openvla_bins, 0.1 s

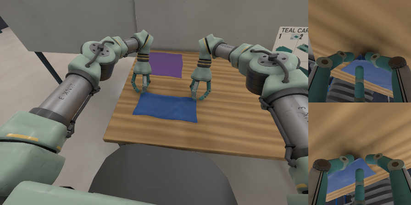R 216 -28 623, -8 92 39, 35 39 -85, 26, tips 0 -21 146, 18 11 146, -18 10 146. L -67 -66 657, -8 92 39, 63 -26 73, 24, tips 0 21 146, 18 -10 146, -17 -10 146. Base. Head 9 49. Camera 1278, 0 -66 -75

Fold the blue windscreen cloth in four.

128 128 128 129 128 128 44 128 128 128 128 128 128 128 128 128 128 128 128 129 128 128 45 128 128 128 128 128 128 128 128 128 128 128 128 128 128
